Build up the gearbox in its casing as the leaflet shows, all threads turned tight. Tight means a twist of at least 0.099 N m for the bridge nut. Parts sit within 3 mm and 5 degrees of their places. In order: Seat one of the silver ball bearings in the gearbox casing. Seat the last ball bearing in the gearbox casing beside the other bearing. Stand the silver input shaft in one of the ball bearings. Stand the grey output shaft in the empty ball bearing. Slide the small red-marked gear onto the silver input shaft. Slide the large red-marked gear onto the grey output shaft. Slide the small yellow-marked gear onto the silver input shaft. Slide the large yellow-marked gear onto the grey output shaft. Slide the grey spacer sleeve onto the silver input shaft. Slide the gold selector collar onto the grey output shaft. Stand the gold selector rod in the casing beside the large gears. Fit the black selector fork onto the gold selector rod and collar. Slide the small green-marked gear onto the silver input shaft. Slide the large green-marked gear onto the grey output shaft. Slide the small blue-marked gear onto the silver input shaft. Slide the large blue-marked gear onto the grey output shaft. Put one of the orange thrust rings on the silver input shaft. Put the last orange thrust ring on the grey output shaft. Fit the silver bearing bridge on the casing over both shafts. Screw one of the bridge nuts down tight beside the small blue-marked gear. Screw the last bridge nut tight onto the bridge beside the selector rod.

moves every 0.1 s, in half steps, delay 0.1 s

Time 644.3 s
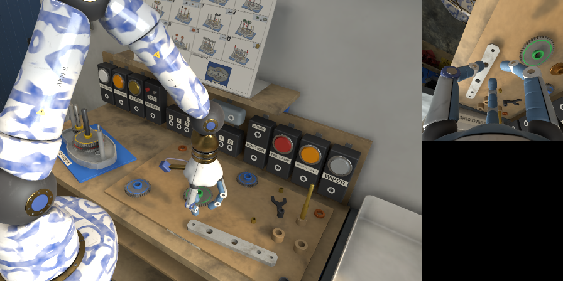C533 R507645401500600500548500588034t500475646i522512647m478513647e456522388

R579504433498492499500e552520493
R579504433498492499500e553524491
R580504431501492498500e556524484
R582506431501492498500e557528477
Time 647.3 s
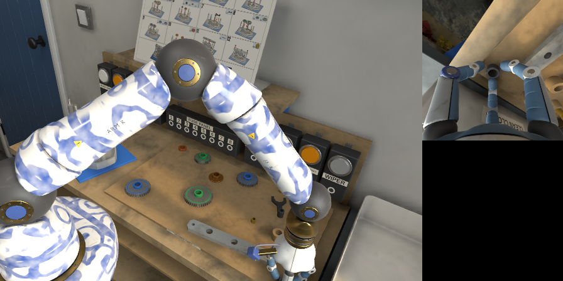C533 R552663365500600500535500594034t500475647i522512647m478513647e493546377

Rt500505500i495497500
Rt500505500i495497500m504497500
Rt500505500i495497500m504498500
Rt500505500i495497500m505498500
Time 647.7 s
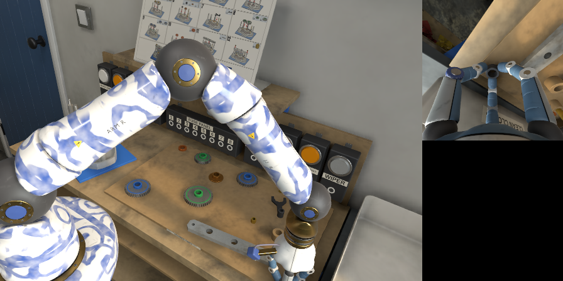C533 R552663365500600500535500594022t500481647i516509647m483510647e493546377

Rt500502499i497498498m503499498
R500502500t500505497i492496495m507496496
Rt500508496i488493493m511493494
Rt500508496
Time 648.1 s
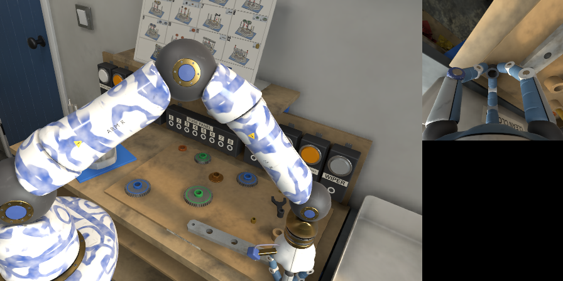C533 R552663365500600500535500594020t500482646i515509646m484509646e493546377

R500498500
R500488500
R497476501
R487462512
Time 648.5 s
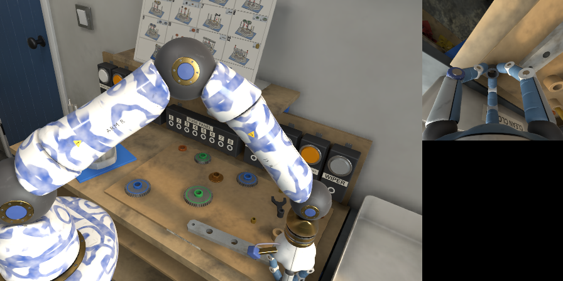C533 R552661365500600500535500594019t500482646i515509646m484509646e492544377

R472454526500502500500
R451456543500506500500e449456529
R432462557500508500500
R424470566499508502500
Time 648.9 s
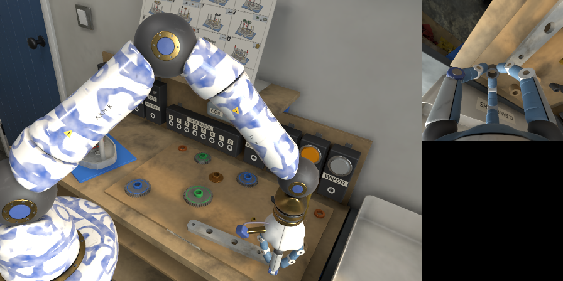C533 R544653372501600500537500593019t500482646i515509646m484509646e485538380

R421476567499508502500
R421478567499508502500
R421478567501506503500
R420478569501506503500
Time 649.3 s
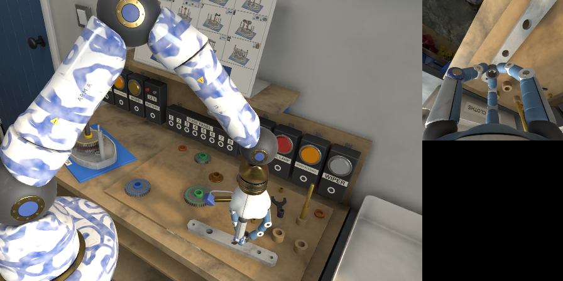C533 R527647386501600500543500591019t500482646i515509646m484509646e470528386

R421478567499508502500
R421480567499508502500
R420480569501508503500
R421480567501508503500e439480508
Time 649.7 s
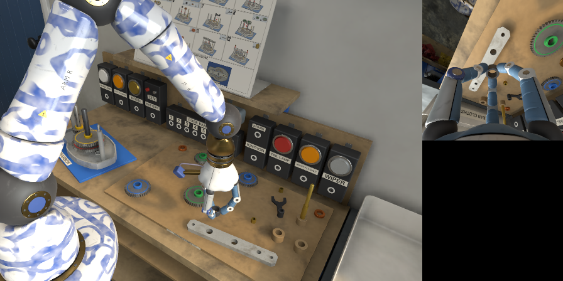C533 R508642403500600500548500588019t500482646i515509646m484509646e453521389

R419478567500508500500
R418478569500508500500
R421478567501506503500
R423480568501506503500
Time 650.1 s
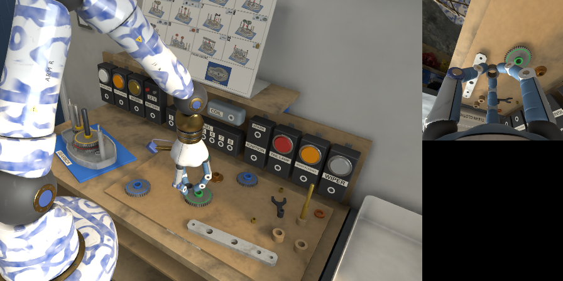C533 R492638416501600500553500585019t500482646i515509646m484509646e443518389

R423480568499508502500
R421480567499508502500
R421478567502508501500
R421478567502508501500
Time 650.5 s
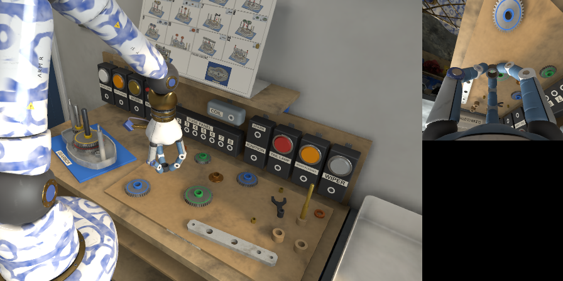C533 R475634431501600499557500582019t500482646i515509646m484509646e434516388

R421480567501506503500
R421480567501506503500
R421480567502508501500
R419478567502508501500
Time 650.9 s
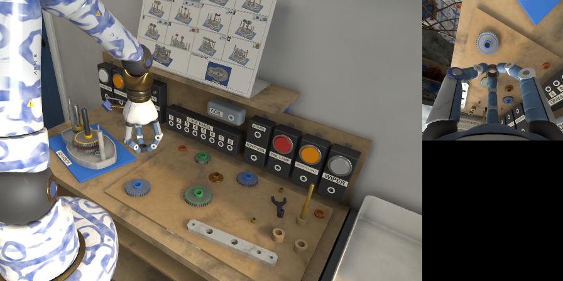C533 R456629448501600500563500578019t500482646i515509646m484509646e426517390

R421478567499508502500e465512523
R421480567499508502500e463516528
R421480567502506501500e465516527
R422480566502506501500
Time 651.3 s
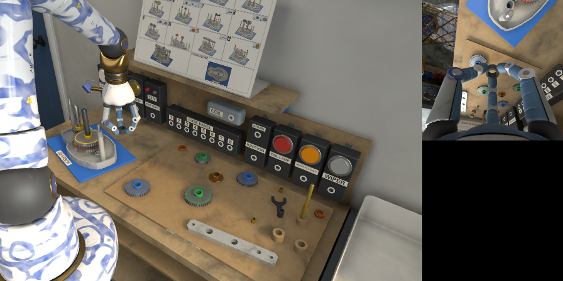C533 R441625461500600499567500575019t500482646i515509646m484509646e420519394

R422480566502508501500
R420480569502508501500
R420480569502508501500
R424482566501506503500
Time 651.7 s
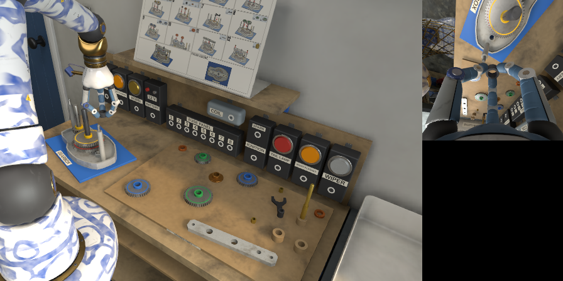C533 R424620476501600500571500571019t500482646i515509646m484509646e413524401

R422484566501506503500
R421494567502508501500
R424506566502508501500
R437518554502506501500
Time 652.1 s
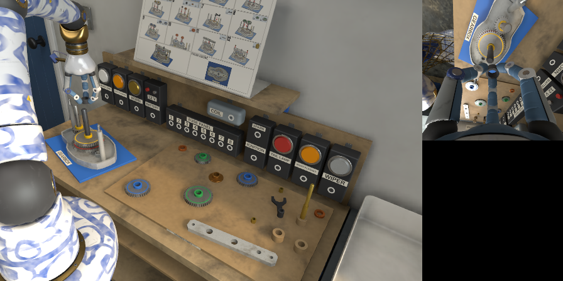C533 R404618492500600499575500566019t500482646i515509646m484509646e404536413

R455526538502504501500
R471524525
R486516514
R496508505
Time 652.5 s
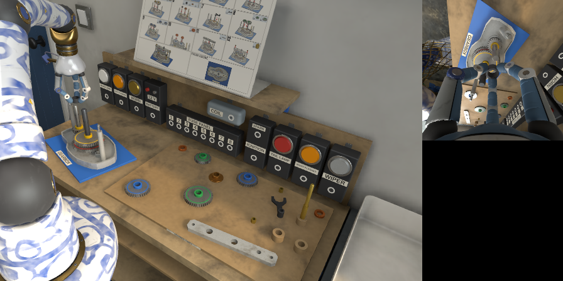C533 R397623498500600500576500565019t500482646i515509646m484509646e402542418

R499502502
hold
hold
hold
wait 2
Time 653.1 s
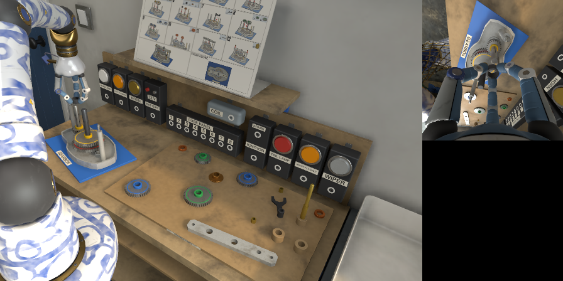C533 R397623499500600500576500565019t500482646i515509646m484509646e401543419

R493504506
R487510512498500499500
R487514510i490494495m510493494
R494514504
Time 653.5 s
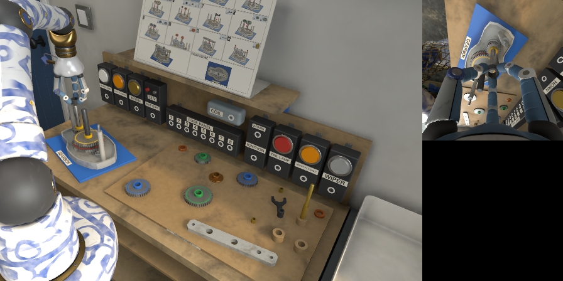C533 R395625500500600499576500565019t500482646i515509646m484509646e401546421

R499512502
R500510500
R500510500
R500512500
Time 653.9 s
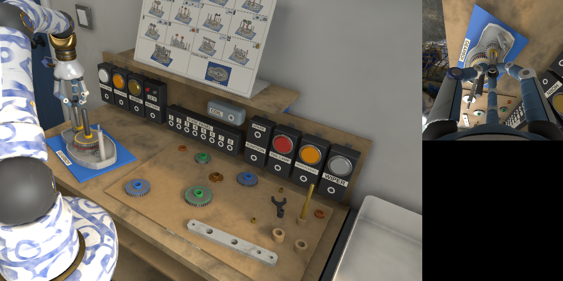C533 R395628501500600499576500565019t500482646i515508646m484508646e400547422

R500516500
R500522500
R501536498
R503550499e490518509
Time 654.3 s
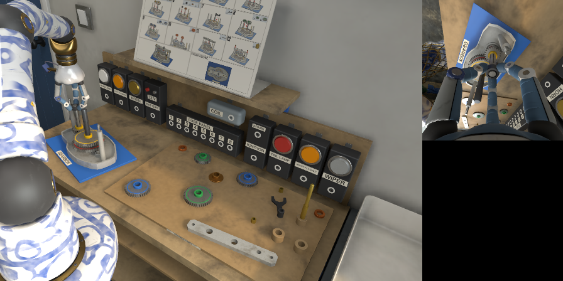C533 R394632501500600499576500565019t500482646i515508646m484508646e400548422

R502554501
R500554500
R501544498
R500528500t500509496m509494496
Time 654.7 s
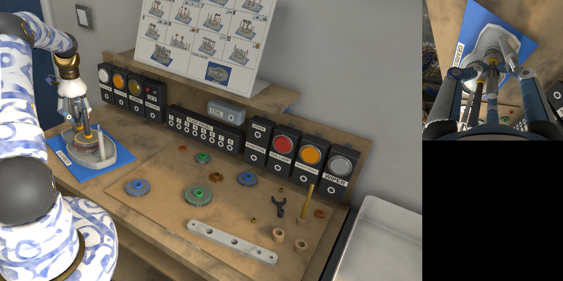C533 R395645500500600499576500565019t500482646i515508646m484508646e398553425

R500516500
R500508500
R502504501
hold
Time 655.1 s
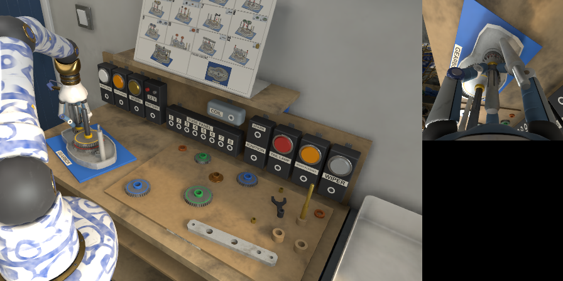C533 R395647501500600499576500565019t500482646i515508646m484508646e398554425

hold
R501500498
hold
hold
R500500500
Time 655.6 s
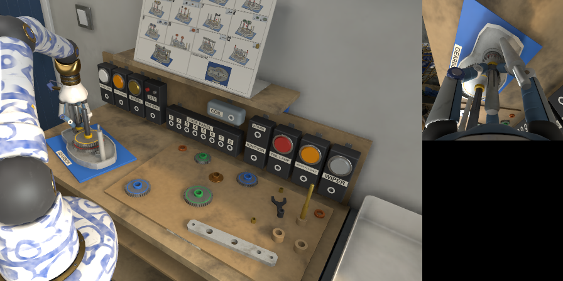C533 R395647501500600499576500565019t500482646i515508646m484508646e398554425

Rt500506497i492496496m507495496
Rt500502499i497498499m503498499
R500498500t500499500i501500500m499500500
R500496500t500499500i501501500m499501500
R500494500t500498500i502501500m498501500
R500484500t500498500i502501500m498501500
R500468500t500497500i503502500m497501500
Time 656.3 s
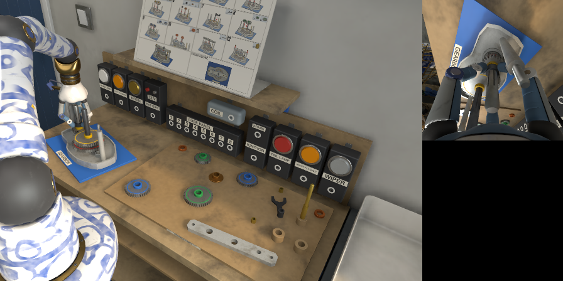C533 R395647501500600499576500565024t500480646i517510647m482510646e398554425

R500448500i503502500m498501500
R500430500t500498500m499501500
R501412498498500499500m499501500
R505400498
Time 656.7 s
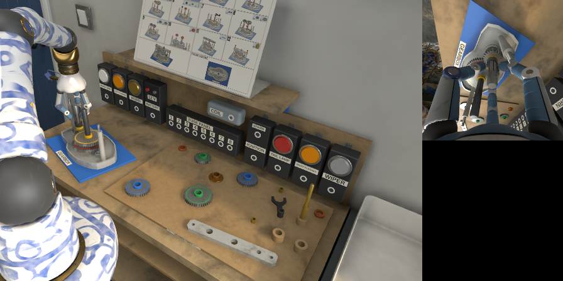C533 R395634501500600500576500565030t500477646i520511647m480511646e400548422

R527404492
R552420482500500500500m500501500
R577458475503498499500
R594494471505496498500
